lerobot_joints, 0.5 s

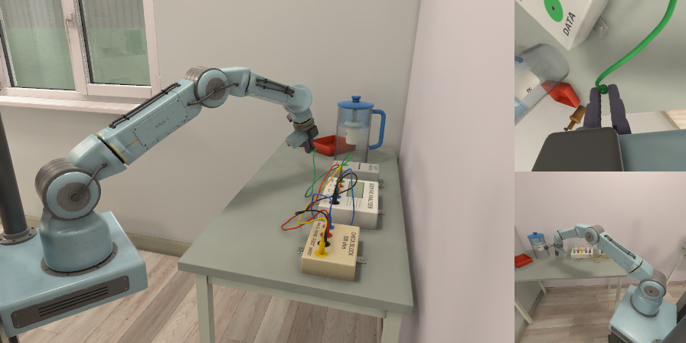R joints -4 57 0 52 -9 53 74, 823 64 893, 44 9 -89, -90 -4 -44, 11. Torso joints 427. Base. Camera -16 -880 1268, 51 78 -35, 84 -55 0
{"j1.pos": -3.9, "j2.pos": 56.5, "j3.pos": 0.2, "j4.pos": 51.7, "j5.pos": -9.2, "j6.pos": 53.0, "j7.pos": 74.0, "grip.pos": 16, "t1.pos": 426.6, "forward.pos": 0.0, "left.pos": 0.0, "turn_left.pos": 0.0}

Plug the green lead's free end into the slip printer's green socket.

{"j1.pos": -5.4, "j2.pos": 57.1, "j3.pos": -2.9, "j4.pos": 48.5, "j5.pos": -18.5, "j6.pos": 54.8, "j7.pos": 60.4, "grip.pos": 0, "t1.pos": 426.7, "forward.pos": 0.2, "left.pos": 0.1, "turn_left.pos": 0.0}
